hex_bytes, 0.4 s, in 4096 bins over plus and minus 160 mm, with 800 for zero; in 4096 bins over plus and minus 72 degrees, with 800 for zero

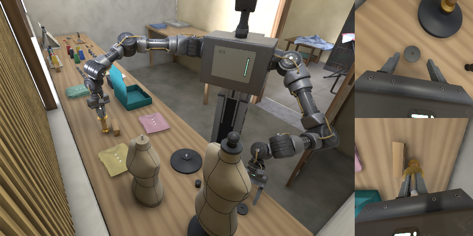R -423 673 954, 0 100 0, -69 0 -72, 16. L 301 752 486, -30 81 -50, -86 0 52, 72. Camera 1582, 1 58 81, 100 -2 0

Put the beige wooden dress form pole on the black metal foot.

A9A74E5888007FE6BFFFF800800800800800800587
